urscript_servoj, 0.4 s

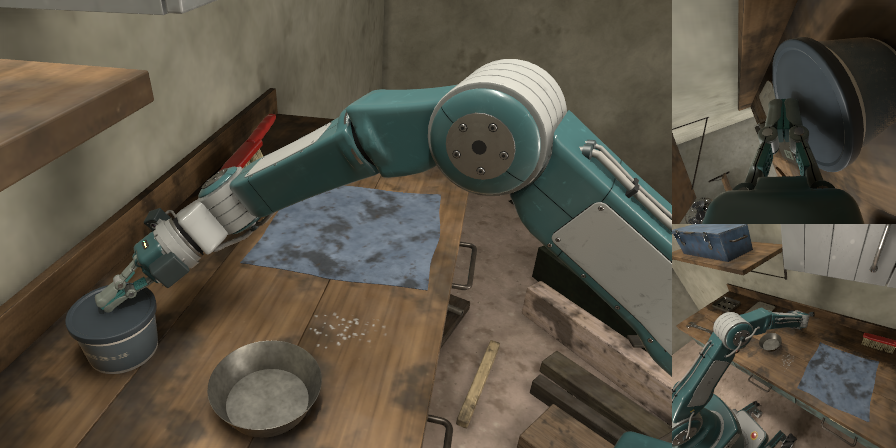R joints 7 48 75 79 50 -21, 742 62 85, 55 69 -47, -29 -37 -88, 0. Camera 263 421 523, 35 -77 -53, -92 -40 -2
servoj([0.1258, 0.8369, 1.3082, 1.3779, 0.8769, -0.3688])
rq_move(255)

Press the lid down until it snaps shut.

servoj([0.1240, 0.8565, 1.3106, 1.3887, 0.8688, -0.3921])
rq_move(254)
